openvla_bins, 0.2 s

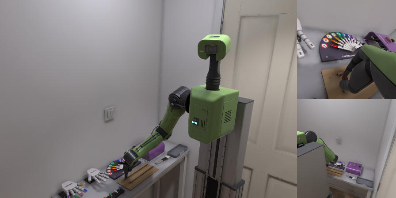R -143 488 1402, -9 96 28, -12 -29 95, 5, tips 16 32 124, 16 60 125, 7 44 65, -10 42 58. Base. Camera 902, 3 -96 -26

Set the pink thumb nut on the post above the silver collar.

124 104 147 134 88 129 0 128 128 128 128 128 128 128 128 128 128 128 128 128 128 128
